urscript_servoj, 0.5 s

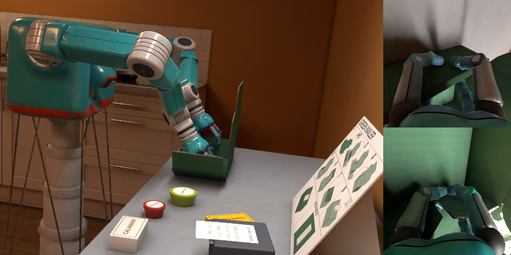R joints 87 37 -111 102 42 -58 158, 517 -147 17, 56 -3 -83, 53 -76 38, 4, tips 0 -7 122, 7 0 122, 0 10 123, -7 0 123. L joints 86 34 -101 100 45 -60 -35, 522 84 48, 56 -7 -82, 64 66 38, 18, tips 0 16 120, 17 0 119, 0 -15 119, -14 0 119. Torso joints 445. Base. Camera 547 -1447 433, -7 98 -21, 99 9 9
servoj([1.5196, 0.6495, -1.9320, 1.7821, 0.7309, -1.0079, 2.7548]) # right
rq_move(247) # right
set_thumb([0.000, -0.007, 0.122]) # right
set_index([0.007, 0.000, 0.122]) # right
set_middle([0.000, 0.010, 0.123]) # right
set_ring([-0.007, 0.000, 0.123]) # right
servoj([1.5001, 0.5922, -1.7706, 1.7479, 0.7768, -1.0393, -0.6049]) # left
rq_move(219) # left
set_thumb([0.000, 0.016, 0.120]) # left
set_index([0.017, 0.000, 0.119]) # left
set_middle([0.000, -0.015, 0.119]) # left
set_ring([-0.014, 0.000, 0.119]) # left
set_torso([0.445])
set_base([0.000, 0.000, 0.0000])

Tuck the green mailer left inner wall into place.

servoj([1.5009, 0.6306, -1.9451, 1.7559, 0.7152, -0.9969, 2.7476]) # right
rq_move(255) # right
set_thumb([0.000, 0.001, 0.118]) # right
set_index([-0.004, 0.000, 0.115]) # right
set_middle([-0.001, -0.003, 0.116]) # right
set_ring([0.005, 0.000, 0.116]) # right
servoj([1.4572, 0.5969, -1.7754, 1.7426, 0.6784, -1.0070, -0.5650]) # left
rq_move(207) # left
set_thumb([0.000, 0.019, 0.121]) # left
set_index([0.017, 0.000, 0.120]) # left
set_middle([0.000, -0.018, 0.120]) # left
set_ring([-0.019, 0.000, 0.121]) # left
